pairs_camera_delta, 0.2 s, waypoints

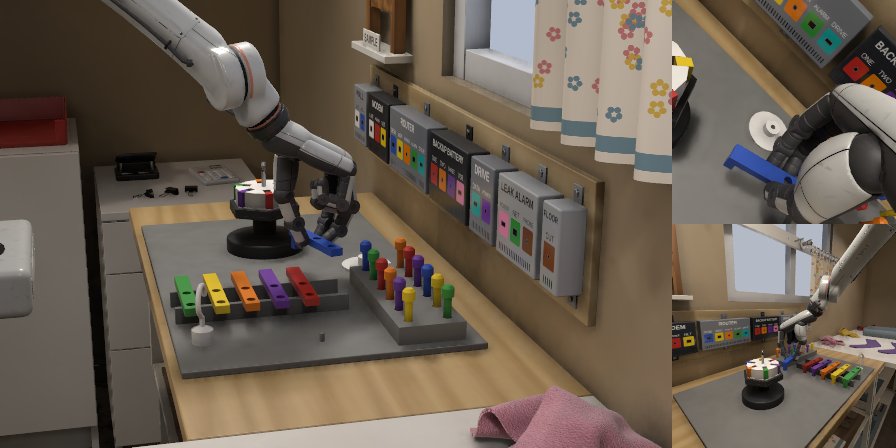R -35 15 1725, 1 96 28, 89 -13 44, 14, tips 22 48 176, 34 83 178, 9 84 177, -14 58 84, -30 58 76. Base. Camera 583, 0 -96 -28

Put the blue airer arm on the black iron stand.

position x=-4 y=-53 z=+21 rotation rx=+0.1 ry=-15.7 rz=-4.2 grip=-14 thumb thumb_x=+3 thumb_y=+29 thumb_z=-11 index index_x=-3 index_y=-14 index_z=-6 middle middle_x=-1 middle_y=-15 middle_z=-7 ring ring_x=-1 ring_y=+1 ring_z=-4 little little_x=+0 little_y=+1 little_z=-4
